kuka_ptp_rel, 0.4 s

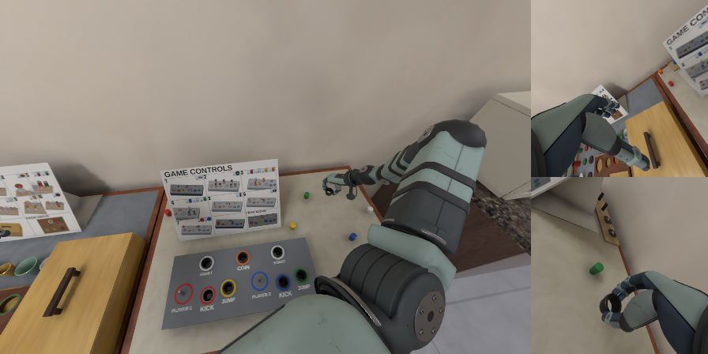R joints 137 60 -34 92 -28 -10 -72, 390 -525 877, 0 -1 -100, 97 23 0, 28, tips 12 18 104, 20 59 105, 5 60 105, -8 36 47. L joints 161 67 55 119 81 -8 -41, 437 330 1196, 1 1 -100, -100 -1 -1, 81, tips 13 10 103, 18 -89 104, 3 -89 105, -11 -90 102. Torso joints 790. Base. Head -30 49. Camera 121 -39 1520, 57 -32 -76, -49 -87 0

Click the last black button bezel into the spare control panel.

R: PTP_REL {A1 2.72, A2 -7.95, A3 -2.47, A4 16.16, A5 -3.23, A6 3.06, A7 -11.67}
R: GRIP(13.8)
R: SET_thumb({thumb_x 0.3, thumb_y -1.3, thumb_z 0.0})
L: PTP_REL {A1 0.18, A2 -0.20, A3 0.11, A4 -0.22, A5 0.16, A6 -0.28, A7 -0.05}
SET_torso({t1 -2.0})
